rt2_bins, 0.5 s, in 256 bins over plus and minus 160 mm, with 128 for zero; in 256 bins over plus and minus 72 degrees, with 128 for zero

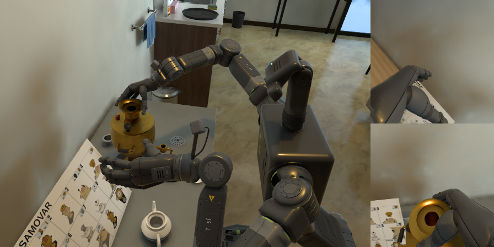R 602 -152 318, 21 64 -74, 94 -34 -3, 93, tips 16 -14 122, 22 108 123, 4 81 126, -12 87 122, -27 89 109. L 491 243 465, 73 -64 -24, -66 -75 -1, 96, tips 15 12 123, 21 -106 124, 4 -106 125, -13 -107 122, -28 -104 102. Base. Camera 317 711 921, 6 -80 -60, -99 -12 6

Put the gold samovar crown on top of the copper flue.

0 128 128 128 128 128 128 1 129 113 119 128 142 118 128 146 127 128 144 126 128 142 120 128 128 128 128 128 128 0 128 128 128 128 128 128 128 128 128 128 128 128 128 128 128 128 128 128
